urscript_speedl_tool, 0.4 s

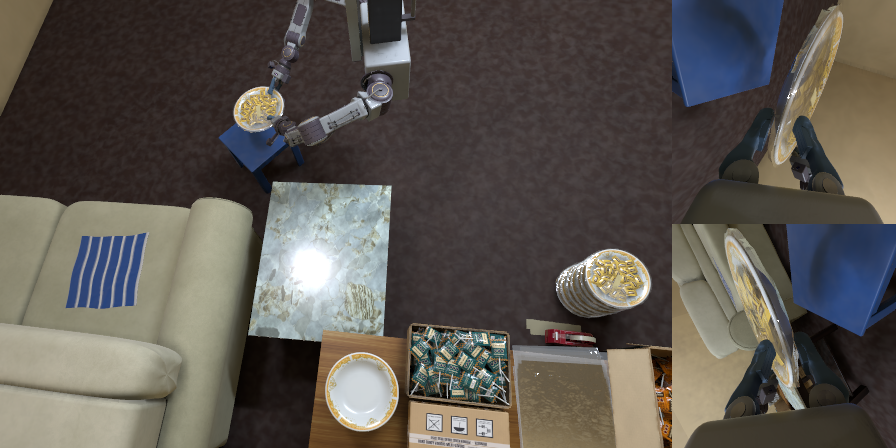R -467 1509 1218, -53 50 -68, 28 87 41, 21. L -461 1511 1063, -59 50 64, -32 -87 38, 22. Base. Camera 1987, -11 93 35, 99 12 0

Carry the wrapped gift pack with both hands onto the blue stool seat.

speedl(in_tool([-0.003, 0.075, 0.041, 0.00, 0.00, 0.00]), a=5) # right
rq_move(255) # right
speedl(in_tool([-0.002, -0.076, 0.043, 0.00, 0.00, 0.00]), a=5) # left
rq_move(255) # left
set_base([0.000, 0.000, 0.000])
